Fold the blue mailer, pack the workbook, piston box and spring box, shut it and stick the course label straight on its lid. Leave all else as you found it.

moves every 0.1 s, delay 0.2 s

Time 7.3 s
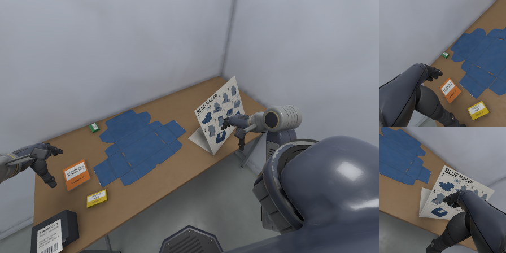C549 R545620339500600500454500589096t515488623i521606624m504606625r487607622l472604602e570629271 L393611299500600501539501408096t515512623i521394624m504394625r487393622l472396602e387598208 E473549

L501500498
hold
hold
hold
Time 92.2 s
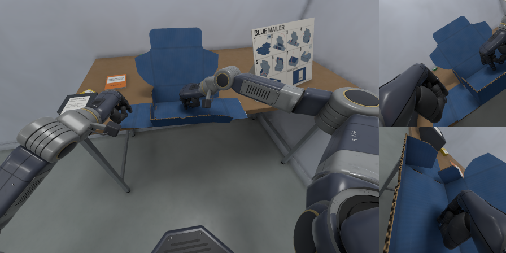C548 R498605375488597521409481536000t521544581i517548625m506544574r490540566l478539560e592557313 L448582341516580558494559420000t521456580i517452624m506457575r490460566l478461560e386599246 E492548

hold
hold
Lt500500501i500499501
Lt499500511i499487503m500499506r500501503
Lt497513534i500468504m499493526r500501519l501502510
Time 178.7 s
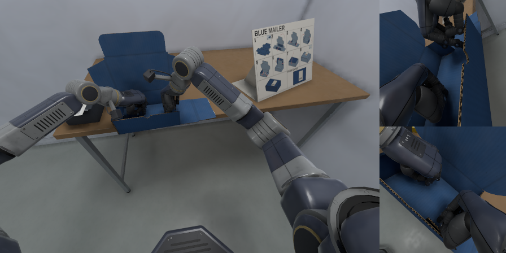C548 R479599356491596472454521586000t521544580i517547624m506544574r490540566l478538560e559583320 L451606365504597523427519434000t521456581i517450625m506456574r490460566l478462560e386567274 E492548

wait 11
R505491504503502507500
R508481507506505514500
R510478509506506516500t500499501e520511493
R510478509506506516500t500501500e519511492
R510478508506506516500t500501500
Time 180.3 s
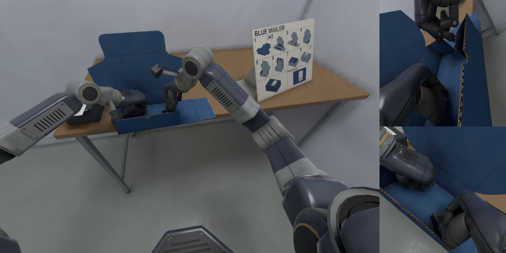C548 R481592359474594479457508590000t521543581i517547624m506544574r490540566l478538560e565587318 L451606365504597523427519434000t521456581i517450625m506456574r490460566l478462560e386567274 E492548

R511481507507505515500
R517488501511504508500
R522495494515503500500
R524498490517502497500
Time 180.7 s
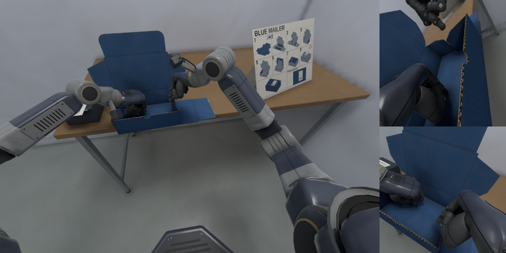C548 R486584361455589494464488593000t521544581i517547624m506544574r490540566l478538560e572593313 L451606365504597523427519434000t521456581i517450625m506456574r490460566l478462560e386567274 E492548

R525500490517502497500
R526501490517502497500
R526501490517501496500e521517476
R525500491517502496500e520517474
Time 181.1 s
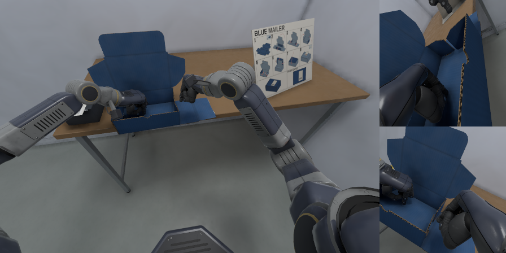C548 R497583358459589520466465587000t521544581i517547624m506544574r490540566l478538560e581601305 L451606365504597523427519434000t521456581i517450625m506456574r490460566l478462560e386567274 E492548

R525501491517502497500
R525501490517502497500
R523501490515502497500
R514500495509501498500
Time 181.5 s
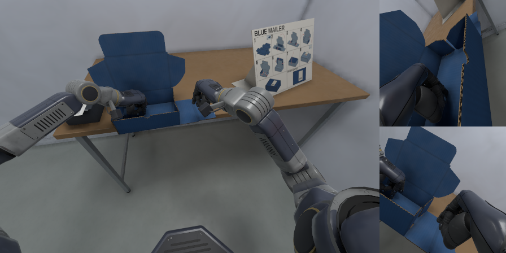C548 R510583354465581547467442574000t521544581i517547624m506544574r490540566l478538560e588611291 L451606366504597523427519434000t521456581i517450625m506456574r490460566l478462560e386567275 E492548

hold
R500501501
hold
hold
hold
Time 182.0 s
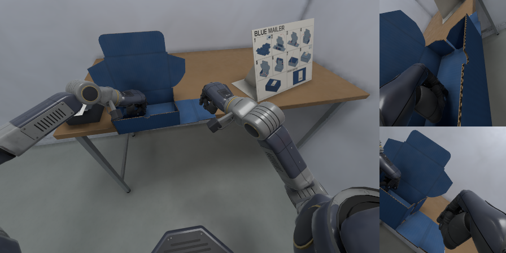C548 R512582353466579551466439571000t521544581i517547624m506544574r490540566l478538560e589614285 L451606366504597523427519434000t521456581i517450625m506456574r490460566l478462560e386567275 E492548

Rt500500502i499504502m500500501
Rt499498516i498518504m500501511r500499505l500500501
Rt497482537i500538504m499511532r499502526l501498514
Rt495454540i501548500m498539547r497529551l499511539
Rt496450526i505541496m498559538r496557549l494543546
Rt497462507i502524495m499551518r498558528l493565527
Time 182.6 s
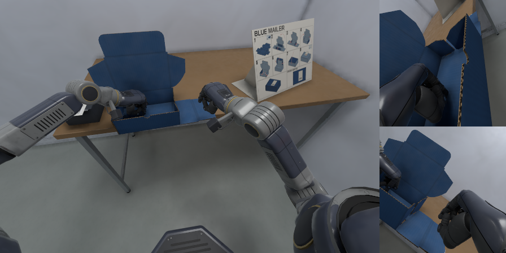C548 R512582353466579551466439572009t519537608i516574629m505547597r490539583l479536568e589614285 L451606366504597523427519434000t521456581i517450625m506456574r490460566l478462560e386567275 E492548

Rt499482498i503509497r500541505l496553504
Rt499492498m500510499r501518498l500524495
Rr500508498l501507497
Rr500503499
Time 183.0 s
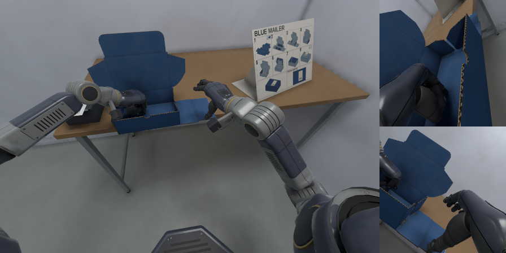C548 R512582353466579551466439572096t515490623i520603625m504604626r487602623l472598605e589614285 L451606366504597523427519434000t521456581i517450625m506456574r490460566l478462560e386567275 E492548

Rl499503498
R500513502502500500500l499503499
R498535505504501499500
R495546509506501498500l501500500e480531454
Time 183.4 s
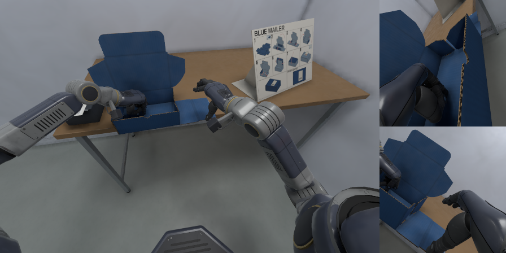C548 R512585354466578552466438571096t515488623i521601626m504607625r487606622l472603603e588616283 L451606366504597523427519434000t521456581i517450625m506456574r490460566l478462560e386567275 E492548

R493545513506501498500l501500500e480524459
R493533519504500498500
R493516528502500499500
R494500530
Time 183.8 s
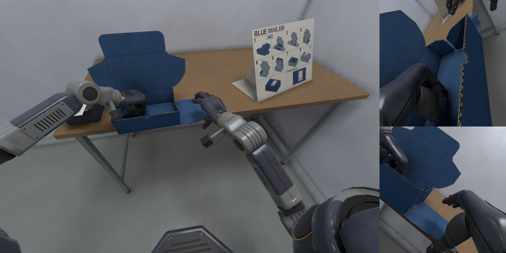C548 R510601358468575558466434567096t515488623i521601626m504607625r487606622l472604602e581627268 L451606366504597523427519434000t521456581i517450625m506456574r490460566l478462560e386567275 E492548

R496489524
R497479515501498499500
R495472505503496497500t500502501 Li499487502
R490471497504493495500
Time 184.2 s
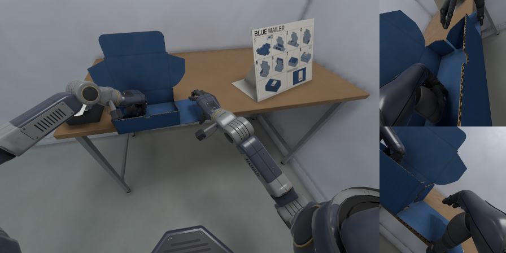C548 R507599370469575559464433565096t515485622i521601626m504607625r487606622l472604602e583621280 L451606366504597523428519434000t521456581i517448626m506456574r490460566l478462560e386567274 E492548

R485473493505489493500t501505502
R483477492506487492500t501506502e516471524 Li499491501
R481481491506486492500t501506502e515471522
R479483491506485493500t500506502e512472520 Li499492501
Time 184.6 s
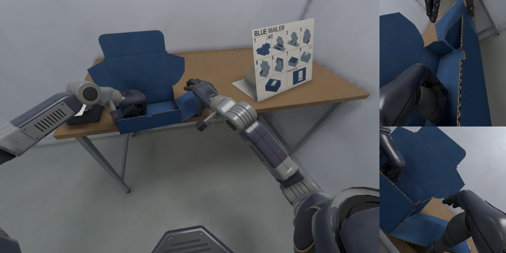C548 R502587367467573560448434553096t515485622i521601626m504607625r487606622l472604602e589610291 L451606366504597524428519434000t521456581i516446626m506456574r490460566l478462560e386567274 E492548

R477485491506485494500t500506502e509472519
R476487491504486494500 Li499493501
R473489490502487495500 Li500494501
R478492487502489497500t499505501
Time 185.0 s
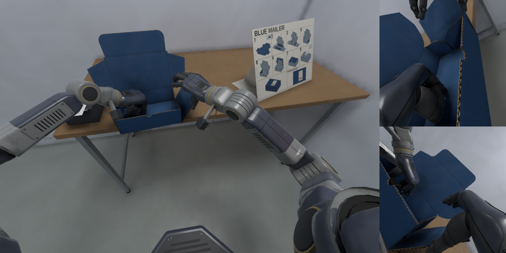C548 R493581363463572558433436536096t516487623i521601626m504607625r487606622l472604602e593597300 L451606366504597524428519434000t521456581i516446626m506456574r490460566l478462560e385567274 E492548

R490495481501493498500 Li500495501
R506497478499496499500t500501500i500495500m500491500r500491500l500494503
R521497481497499500500t501499500i500491500m500488500r500488500l500491505
R534494491493502500500t500498500m500488500r500488500 Li500496501
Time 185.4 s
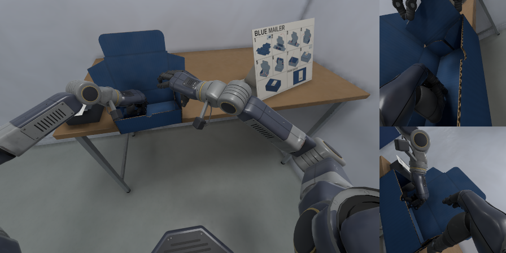C548 R487577355458573554425439525096t515492624i521600626m504605625r487605622l472603603e594592302 L451606366504597524428519434000t521456581i516447626m506456574r490460566l478462560e386567274 E492548

R543489504489503500500i501496498m500495500r500495500l500495503
R547487513486504500500i501501499m500495500r500496500e526479486
R549488517485505501500t500504501i500501500m500499500l500497501e521480487 Li500497500
R546496520486504499500t500513503i500496500m500496500r500494500l500495502 Li500498500
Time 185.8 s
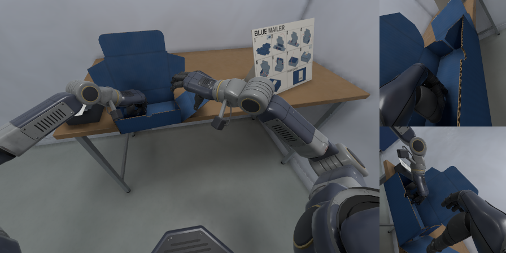C548 R504573355460580544426443537088t515490624i521592625m504593625r487593622l472594607e605587295 L451606366504597524428519434000t521456581i516447626m506456574r490460566l478462560e385567274 E492548

R541509525487502496500t500508500i500492500m500493500r500493500l500490502
R537520529488501495500t500510500i500489500m500489500r500495500
R534525530488500494500t500506499i500496500m500495500r500495500
R525520523491500495500t500508499i500496500m500495500r500495500l500498500e499494505 Li500498500
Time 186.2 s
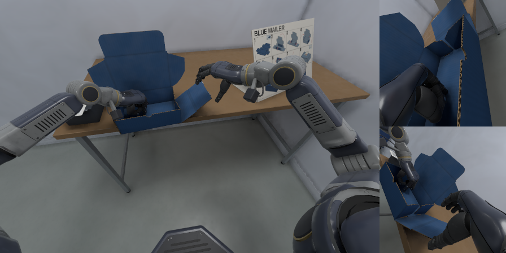C548 R524577365465589529426455550070t515501625i521585626m504586625r487586622l472585610e608583293 L451606366504597524428520434000t521456581i517448626m506456574r490460566l478462560e385567274 E492548

R511508511t500509500i500498500
Rt500503500i500497500
Rt501515499i500489499m500494499
Rt500500499i500499500m500499500
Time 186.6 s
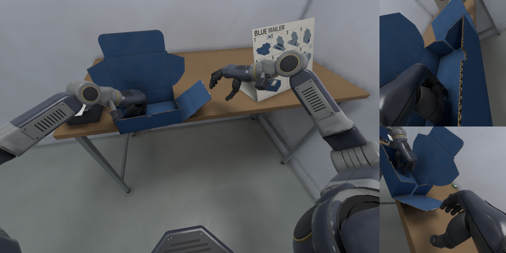C548 R530582370469593521424462553057t515510625i521581626m504581625r487581622l472583610e608582294 L451606366504597524428519434000t521456581i517449625m506456574r490460566l478462560e385567274 E492548

Rt501511499i500496500m500497500
Rt500496500i500505500m500503500
R498500499m500502500 Li500498500
Ri500504500
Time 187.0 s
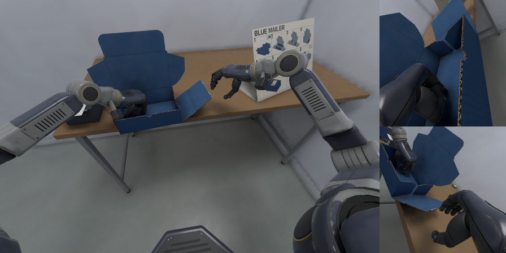C548 R530582370469593521424462553045t516518624i521576625m504578625r487581622l472583610e608582294 L451606366504597524428519434000t521456581i517449625m506456574r490460566l478462560e385567274 E492548

hold
Li500499500
hold
R499501502500499500500
R501511510500495500500
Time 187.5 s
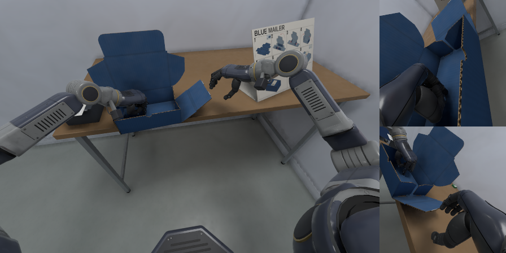C548 R530582370469593521424462553052t515513624i521580625m504580625r487581622l472583610e608582294 L451606366504597524428519434000t521456581i517449625m506456574r490460566l478462560e385567274 E492548

R500521518500492500500
R491526512500494501500
R481524502501496502500t500499500i500501500m500501500r500501500l500501500
R477509498502495504500e491511503 Li500499500
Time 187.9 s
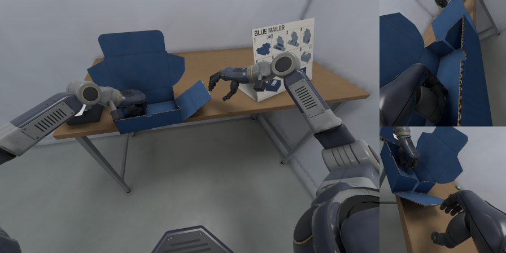C548 R529589375467592519420462547052t515513624i521580625m504580625r487581622l472583610e603586297 L451606366504597524428520434000t521456581i517449625m506456574r490460566l478462560e385567274 E492548

R477495498503492506500t500498500i500503500m500502500r500502500l500502500e491505506
R478487499504491507500r500501500
R479485499504491508500t500498500i500503500m500502500r500502500l500502500
R479486499503489509500i500503500
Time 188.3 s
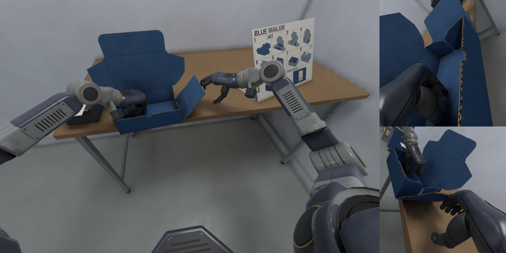C548 R518589375457588518419453536056t515512624i521582625m504582625r487583622l472585610e599589299 L451606366504597524428520434000t521456581i517449625m506456574r490460566l478462560e385567274 E492548

R478488500503488509500t500497500i500504500m500503500r500503500l500502500
R477492501503487508500
R477495502502485508500t500497500i500504499m500503500r500503500l500503500
R477497502501485508500i501504499
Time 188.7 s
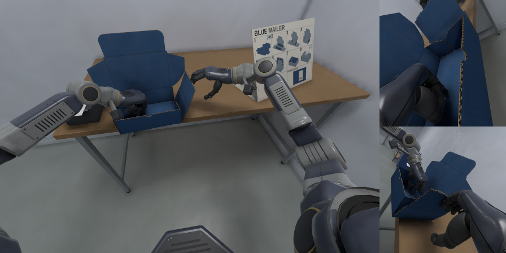C548 R507584374441580512422440516062t515509624i521586626m504585625r487586622l472587610e591591305 L451606366504597524428520434000t521456581i517449625m506456574r490460566l478462560e385567274 E492548

R476498502501485508500
R476502502501484507500e471490519
R476507502500483505500t500502500i500499500r500498500l500499500e469485519
R479510501500485502500t500506500i499495501m500499500
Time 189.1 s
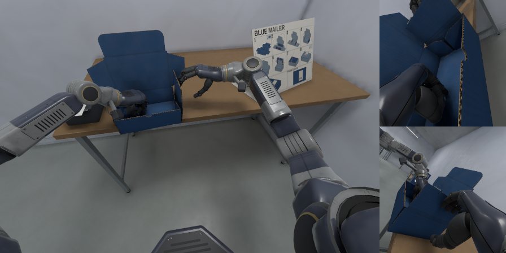C548 R498583375432573499427432499065t515508624i522588625m504586625r487587622l472588610e579589313 L451606366504597524428519434000t521456581i517449625m506456574r490460566l478462560e385567274 E492548

R481511499500488499500t500512500i499492501m500497500r500496500l500497499
R485510498500491496500t501520498i500488500m500494500
R488509499501493494500t501519497i500487499m500493499r500495500l500498499
R492507499502496494500t501519496i500485498m500491499
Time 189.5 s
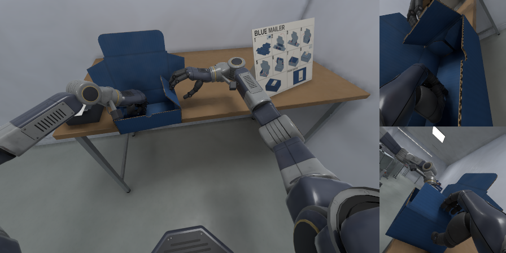C548 R490587374433572485429431485050t515519624i521583625m504583625r487584622l473583610e566582319 L452606366504597524428520434000t521456581i517449625m506456574r490460566l478462560e385567274 E492548

R494506498502498493500t499490501i500497500m500497500r500496500l500496500
R496506499502499492500m500499501r500497500
R496506499502499492500t499489503i500500501m500498501r500496500
R495506498502499490500t500497501r500496500l500497500
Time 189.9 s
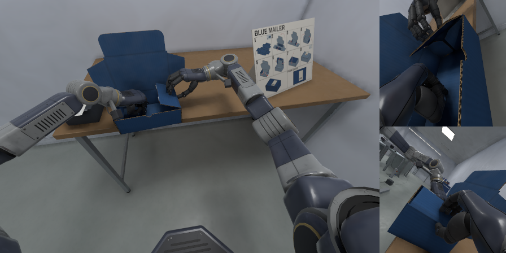C548 R487589374440579484424438479039t515522623i521575625m504577625r487579622l473580609e562578321 L452606366504597524428520434000t521456581i517449625m506456574r490460566l478462560e385567274 E492548

R494506498503500487500t500503501i500497501m500497501r500496500l500497500
R495507498504500484500t500503500i500499500m500500501r500494500l500493500
R496507498504500484500t501507499i500497499m500499500l500495500
R497504499503500490500
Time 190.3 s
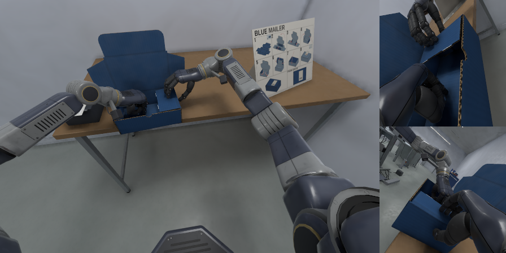C548 R486592373456589488414454476038t515521625i521574626m504575625r487574622l473576609e561574322 L452606366504597524428520434000t521456581i517449625m506456574r490460566l478462560e386567274 E492548

Rt500506499i500496500m500497500r500497500l500497500
hold
Rm500497500
hold
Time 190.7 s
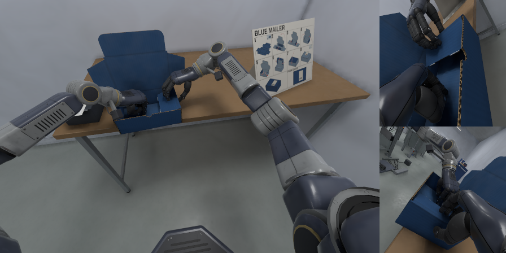C548 R485592373464593490411463475033t515525624i521572625m504574626r487569622l473571609e560572323 L452606366504597524428520434000t521456581i517449625m506456574r490460566l478462560e386567274 E492548

R500502500500500499500t500503499i500498499m500498499
R499506499502500493500t500502499i500499499m500499499
R498510499504500486500t500503499r500499500e495487503 Li501500500
R497513499504500482500t500503500i500498500m500499500e491483503
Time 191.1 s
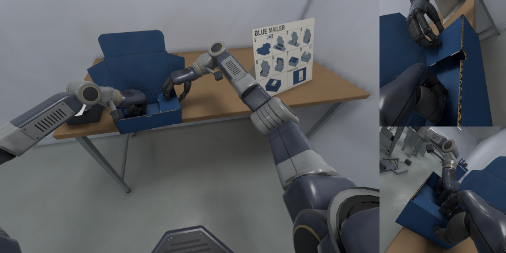C548 R485593373468594491409467474032t515526624i521571625m504573625r487569622l473570609e560571323 L452606366504597524428520434000t521456581i517449625m506456574r490460566l478462560e386567274 E492548

R497515499504500482500m500499500l500499500
R498515500504501484500t500503500i500497500
R499515500504500487500t500504499i500497500m500498500r500498500l500498500
R500513500502500492500t500505499i500496500m500498500 Li500501499
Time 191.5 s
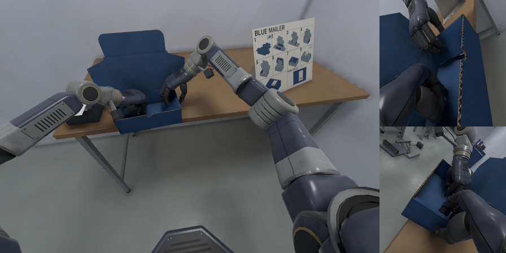C548 R485599373495600498404495473030t515527624i521570625m504572625r487569622l472570609e556565324 L452606366504597524428520434000t521456581i517449625m506456574r490460566l478462560e386567274 E492548

R501510500t500506499m500498500
R502507500t500507499i500496499m500498500r500498499l500499500
R502504500t501508499i500495499m500497500r500497499l500499500
R502503500t501509498i500494499l500498500
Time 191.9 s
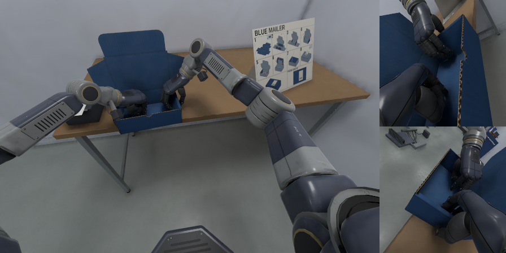C548 R486602373500600500404500473025t515529623i521569625m504570625r487568621l472568609e555565324 L452606366504597524428520434000t521456581i517449625m506456574r490460566l478462560e386567274 E492548

R503504501t501510498i500493499m500496499
Rt501511497i500492498l500498500
R504504501t501512497i500491498m500495499
Rt501513497i500490498
R504504501
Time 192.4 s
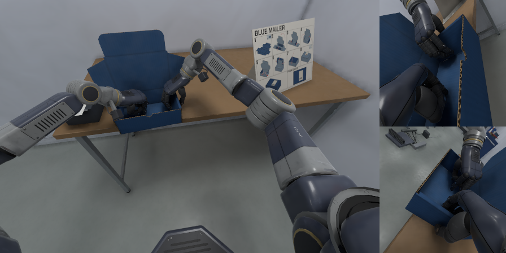C548 R486602373500600500404499473023t515531623i521568625m504569625r487567621l472566609e555565324 L452606366505597524428520434000t521456581i517449625m506456574r490460566l478462560e386567274 E492548

Rt502514496i500489498m501495499r501496499
R505504501
Rt502515495i499487497m500494498
Rt502516494i499486496m500493497 Li500502499
hold
Rt502518494i500485496
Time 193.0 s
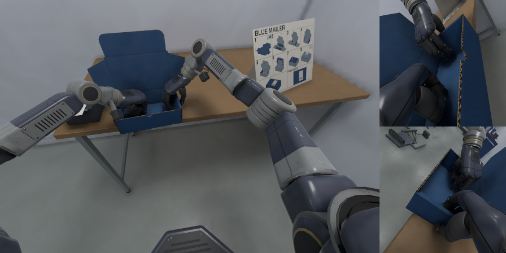C548 R487602373499600500404499473022t516532623i521568625m504569625r488568621l472566609e556565324 L452606366505597524428520434000t521456581i517449625m506456574r490460566l478462560e386567274 E492548

hold
Rt502520493i500484496m500492498r500495499
hold
Rt503521492i499483495
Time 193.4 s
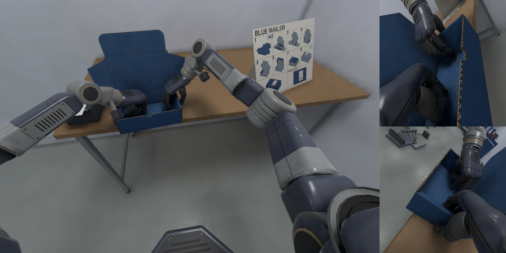C548 R487602373499600500404499473021t515533623i521568625m504569625r488568621l472566609e556565324 L452606366505597524428520434000t521456581i517449625m506456574r490460566l478462560e386567274 E492548

Rt503522491i499482494m501491497
hold
Li501502499
hold
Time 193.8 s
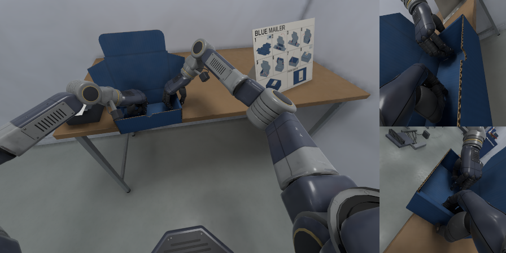C548 R487602373499600500404499473020t516533623i521567625m504568625r488567621l472566609e556565324 L452606366505597524428520434000t521456581i517449625m506456574r490460566l478462560e386567274 E492548

Rr500495499
Rt503521492i499484495m500492498l500498500
R502503500
hold
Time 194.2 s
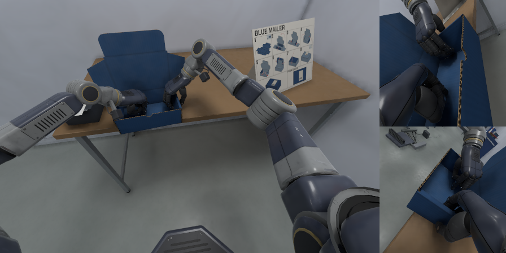C548 R487602373499600500404499473015t516535622i521564624m505565624r488565621l472566609e556565324 L452606366505597524428520434000t521456581i517449625m506456574r490460566l478462560e386567274 E492548

Rt503521492i500485496r501496499l500498500
hold
Rt503521492m500494498
Rt503522492i499485495m500493498l500498500 Li500502499
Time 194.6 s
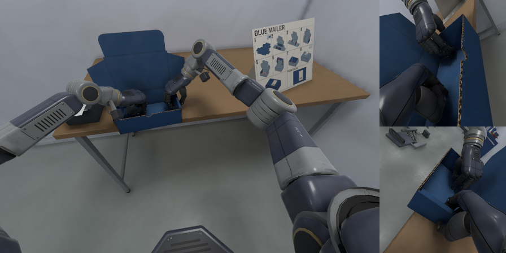C548 R487603373500600500404500473011t516537622i521562624m504563624r488562620l472563609e556565324 L452606366504597524428520434000t521456581i517449625m506456574r490460566l478462560e386567274 E492548

hold
hold
Rt503520491i500486495m500495499r499500501l500498500 Li500501499
hold
